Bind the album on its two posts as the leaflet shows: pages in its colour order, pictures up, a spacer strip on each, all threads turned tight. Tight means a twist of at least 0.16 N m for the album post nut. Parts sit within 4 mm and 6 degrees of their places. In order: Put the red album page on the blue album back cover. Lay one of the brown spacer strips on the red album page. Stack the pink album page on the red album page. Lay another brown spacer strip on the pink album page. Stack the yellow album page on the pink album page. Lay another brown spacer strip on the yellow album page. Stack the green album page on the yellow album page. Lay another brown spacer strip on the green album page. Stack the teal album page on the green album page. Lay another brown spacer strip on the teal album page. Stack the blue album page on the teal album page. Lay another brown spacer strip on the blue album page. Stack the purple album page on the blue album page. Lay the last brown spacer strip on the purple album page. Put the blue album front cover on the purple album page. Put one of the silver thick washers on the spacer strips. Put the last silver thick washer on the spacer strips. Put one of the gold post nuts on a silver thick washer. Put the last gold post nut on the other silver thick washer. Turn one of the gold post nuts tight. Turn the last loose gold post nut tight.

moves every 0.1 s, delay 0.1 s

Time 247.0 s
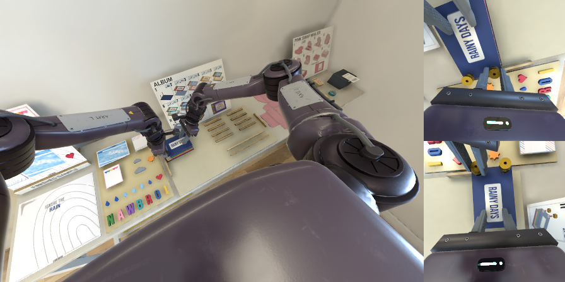C558 R460664351457586474448500585035e550566339 L442663330500600500495500400025e418547275 E469558

L500500498500534500509
L500500498500512500500
hold
hold
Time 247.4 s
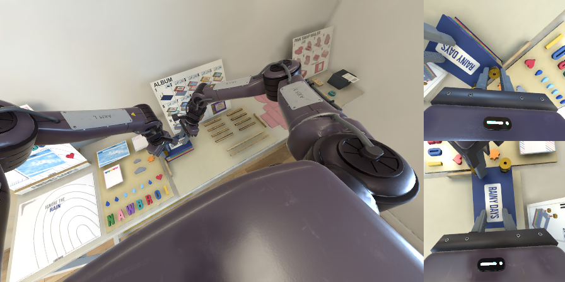C558 R460664350457586474448500585035e550566339 L442663330500600500465500406035e420544275 E469558

hold
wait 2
L500500499500475500500e489517497
L500500499500450500500
L498500499500441500500
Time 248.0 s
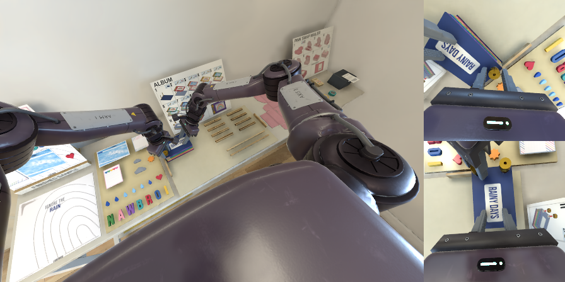C558 R459664350457586474448499585035e550566339 L442663330500600500491500400034e416549274 E469558

L499499499500441500500
L499499498500441500500
L500499499500442500500
L500500499500442500500
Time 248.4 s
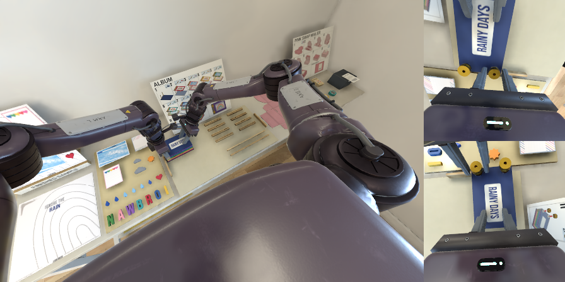C558 R460664350457586474448500585035e550566339 L442663330500600500572500431034e412557272 E469558

L500500499500441500500
L499500499500441500500e499514498
L499499499500441500500
L500499498500441501500
